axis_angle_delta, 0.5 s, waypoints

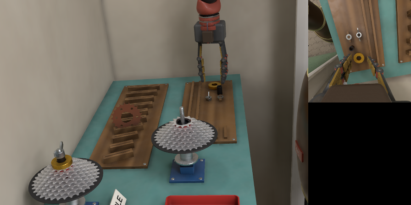R 371 -406 47, 0 1 -100, 97 -26 -1, 54. Base. Camera 446 867 577, 9 -90 -43, -99 -4 -12

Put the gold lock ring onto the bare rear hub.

position: -0.3 -0.1 -1.7; rotation: -0.73 0.03 -0.69 0.7
